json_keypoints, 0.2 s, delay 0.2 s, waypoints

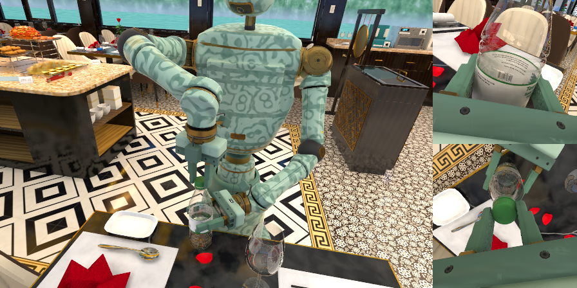R 549 -62 217, 0 0 -100, 29 96 0, 30. L 558 -70 95, 58 -82 0, -82 -58 -2, 62. Camera 1031 45 591, -87 -13 -48, -17 98 5
{"right": {"points": [549.5, -61.7, 337.3, 542.0, -85.9, 217.3, 556.4, -37.8, 217.2]}, "left": {"points": [488.6, 27.4, 95.5, 524.6, -94.2, 94.5, 591.5, -46.7, 96.2]}}

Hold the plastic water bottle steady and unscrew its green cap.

{"right": {"points": [550.0, -62.7, 338.7, 552.4, -81.7, 218.5, 545.5, -41.8, 218.9]}, "left": {"points": [489.3, 28.1, 94.6, 529.5, -90.6, 94.8, 588.3, -48.7, 95.1]}}
